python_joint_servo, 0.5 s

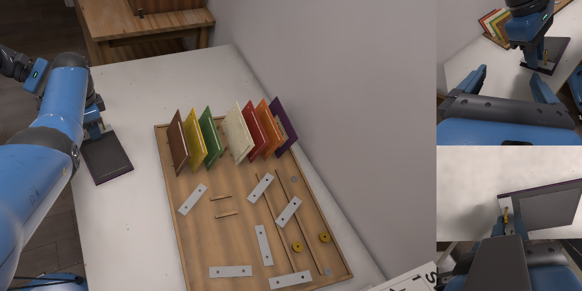R joints -40 41 38 -1 -79 70, 518 144 32, 0 -1 -100, -50 -87 1, 23. L joints 27 25 49 66 -93 39, 568 232 82, 26 -89 -37, -87 -5 -50, 94. Torso joints 761. Base. Camera 166 -346 758, 55 19 -81, 46 -88 11
right.servo_j([-0.691, 0.707, 0.670, -0.012, -1.384, 1.218])
right.gripper.move(0.023)
left.servo_j([0.463, 0.434, 0.847, 1.157, -1.621, 0.673])
left.gripper.move(0.094)
torso.move(0.761)
base.move(0.000, 0.000, 0.000)

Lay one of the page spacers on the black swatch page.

right.servo_j([-0.691, 0.720, 0.623, -0.011, -1.348, 1.218])
right.gripper.move(0.038)
left.servo_j([0.464, 0.435, 0.846, 1.158, -1.621, 0.673])
